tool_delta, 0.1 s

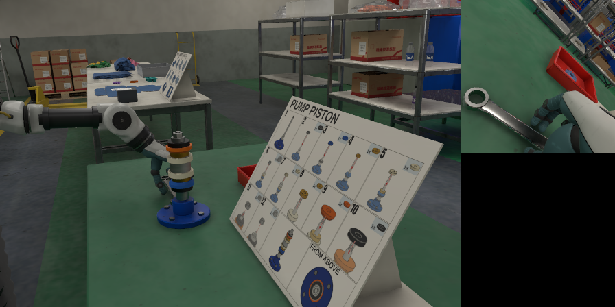R -163 391 1019, 5 100 -5, 95 -3 31, 31, tips 15 24 124, 24 70 126, 6 70 125, -10 41 66, -21 39 60. Base. Camera 1209, -1 29 96, 100 4 0

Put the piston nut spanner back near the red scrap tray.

R500500500500500500497t500503500i500497500m500498500l500500500 B500500500
